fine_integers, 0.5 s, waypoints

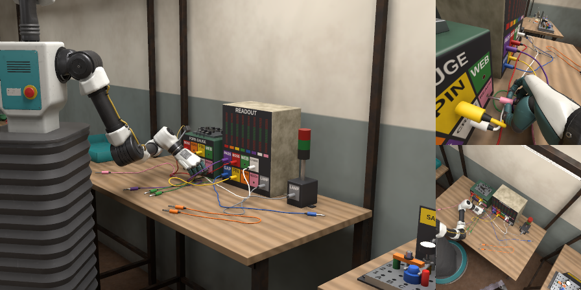R 355 -529 873, 36 -33 -87, -67 -74 0, 2, tips 17 34 106, 20 57 108, 6 45 63, -10 43 56, -22 42 51. Base. Camera -1635 -869 1435, 97 13 -21, 13 -99 0
35538,-52862,87286,26827,-10324,6983,166,1651,3442,10603,1991,5726,10815,632,4490,6275,-1034,4338,5559,-2195,4173,5080,0,0,0

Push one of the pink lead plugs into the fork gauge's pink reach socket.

36088,-52807,88197,26812,-10323,6990,0,1897,4942,9815,2091,4211,9922,634,4488,6285,-1048,4367,5518,-2120,4087,5166,1,4,3
